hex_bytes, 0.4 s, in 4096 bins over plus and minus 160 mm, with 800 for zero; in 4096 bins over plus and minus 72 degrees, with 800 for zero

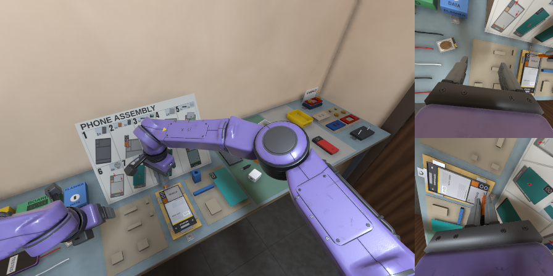R -151 555 410, 0 100 0, -86 0 51, 11. L -309 541 261, -8 87 48, 89 -15 43, 70. Base. Camera 1450, 0 66 75, 100 0 0

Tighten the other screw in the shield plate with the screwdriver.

7FC7ED8108097FE394FFF80080080080080080042A800800800
